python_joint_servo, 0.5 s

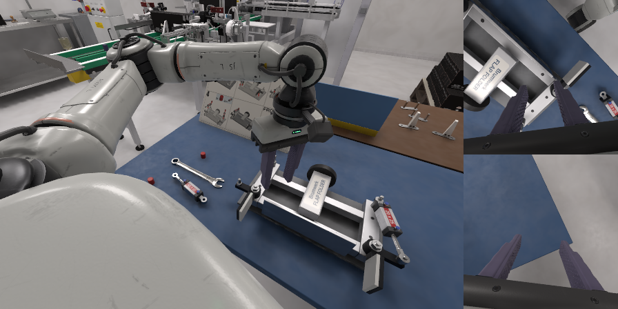R joints 87 80 -76 127 -101 85 63, 436 -349 143, 38 -3 -92, -28 -96 -8, 70. L joints 97 51 -86 115 -82 96 -49, 406 206 136, 1 0 -100, -91 40 -1, 48. Torso joints 357. Base. Camera 127 61 482, 50 54 -67, 73 -68 0
right.servo_j([1.526, 1.404, -1.334, 2.213, -1.763, 1.479, 1.103])
right.gripper.move(0.070)
left.servo_j([1.690, 0.884, -1.501, 2.008, -1.438, 1.679, -0.853])
left.gripper.move(0.048)
torso.move(0.357)
base.move(0.000, 0.000, 0.000)

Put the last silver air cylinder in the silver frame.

right.servo_j([1.527, 1.403, -1.334, 2.213, -1.765, 1.481, 1.105])
left.servo_j([1.632, 1.331, -1.494, 2.248, -1.476, 1.668, -0.812])
